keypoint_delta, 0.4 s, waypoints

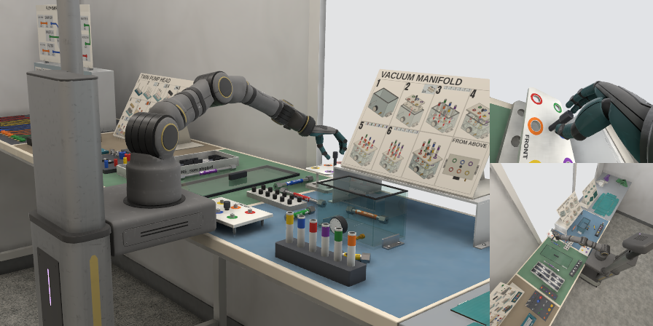R 277 448 2014, 37 93 5, 92 -38 14, 32, tips 13 17 105, 18 62 105, 3 61 105. Base. Camera 553, 0 23 97, 100 0 0

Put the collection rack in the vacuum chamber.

R500500500515494502486506498t500508500i500492500m500490500 B500500500
